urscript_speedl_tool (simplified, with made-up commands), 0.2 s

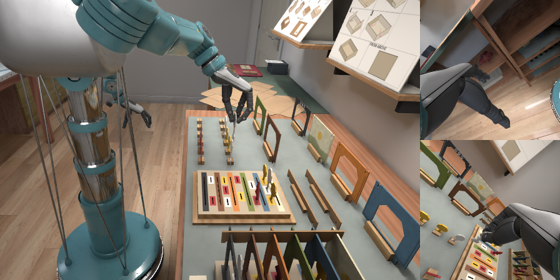R 86 300 670, 5 99 -14, 100 -5 -5, 0, tips 14 38 125, 21 51 126, 4 55 125. L -327 599 1178, -1 100 0, -98 -1 -21, 96, tips 15 12 123, 21 -106 124, 4 -106 125. Base. Camera 1317, 3 49 87, 100 -5 0

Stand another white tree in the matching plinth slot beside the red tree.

right: speedl(in_tool([-0.196, 0.114, 0.062, 0.01, -0.21, 0.14]), a=5)
right: rq_move(255)
right: set_thumb([0.000, 0.000, 0.000])
right: set_index([0.000, 0.000, 0.000])
right: set_middle([0.000, 0.000, 0.000])
left: speedl(in_tool([0.000, 0.000, 0.000, 0.00, 0.00, 0.00]), a=5)
left: rq_move(0)
left: set_thumb([0.000, 0.000, 0.000])
left: set_index([0.000, 0.000, 0.000])
left: set_middle([0.000, 0.000, 0.000])
set_base([0.000, 0.000, 0.00])
